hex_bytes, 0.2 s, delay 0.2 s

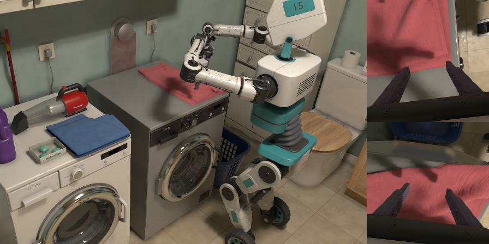R 171 1019 2080, -13 98 -12, 67 -1 -74, 86. L 123 982 1856, -9 99 10, 66 13 -74, 86. Base. Camera 1937, 5 56 83, 100 -8 0

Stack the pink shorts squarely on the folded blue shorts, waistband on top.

7FA7FD82680280080E54580C6968A778980C7FC54C800800800
